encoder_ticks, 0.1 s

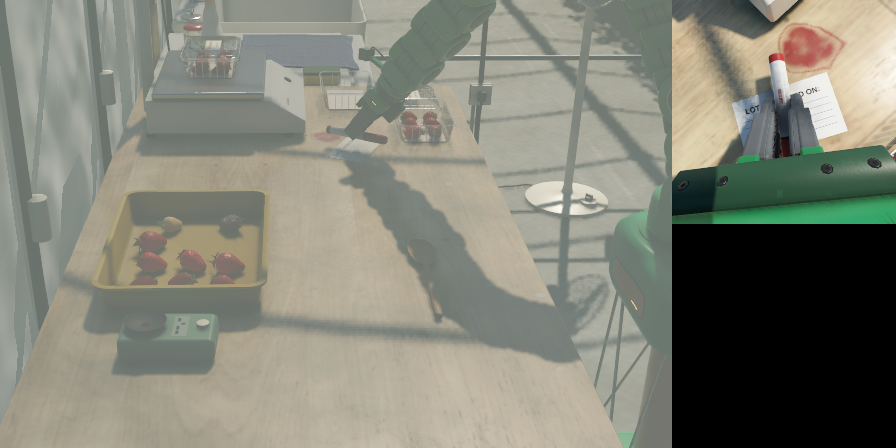R joints 39 9 -12 30 115 5 82, 620 -377 45, 51 -35 -79, -55 -83 2, 16. Camera 756 1490 745, -5 -90 -44, -100 5 1
2490,2147,1912,2386,3352,2101,2981,16

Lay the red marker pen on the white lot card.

2514,2152,1859,2387,3433,2122,2976,7
